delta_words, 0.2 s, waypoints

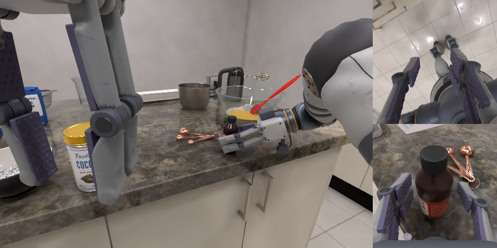R 119 232 480, -86 43 27, 30 0 95, 68. L -75 68 110, 0 100 0, 100 0 -5, 46. Camera 275, 0 37 93, 100 0 0

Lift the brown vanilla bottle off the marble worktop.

R right 0 cw 1 close 40 L right 0
